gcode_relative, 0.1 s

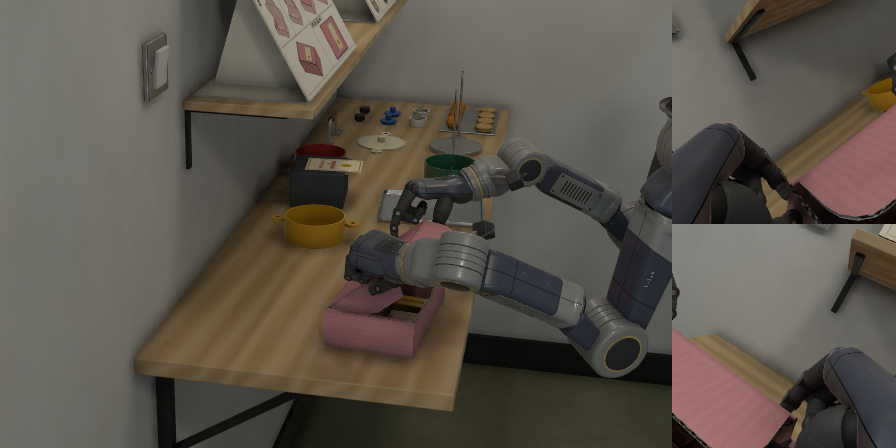R 527 105 113, 35 42 -84, 80 32 50, 10, tips 16 29 124, 15 63 125, 7 43 67, -10 40 60, -21 40 54. L 523 294 113, 39 -39 -83, -82 26 -51, 1, tips 14 -35 123, 16 -59 124, 7 -44 67, -10 -40 60, -21 -40 54. Base. Camera 37 1744 799, 33 -87 -36, -93 -36 2

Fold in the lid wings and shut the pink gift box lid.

T1 G91 G1 X-1.1 Y-0.8 Z-5.8 A0.0 B0.0 C0.0 S10.6
T1 M100 (thumb) -0.6 -1.3 0.4
T1 M100 (middle) 0.0 -0.4 1.2
T1 M100 (ring) 0.1 0.6 1.4
T1 M100 (little) -0.2 0.3 1.2
T2 G91 G1 X-1.1 Y0.4 Z-6.1 A0.0 B0.0 C0.0 S0.6
T2 M100 (thumb) -0.2 0.9 0.4
T2 M100 (index) 0.4 -0.2 1.0
T2 M100 (ring) 0.0 -1.0 -0.3
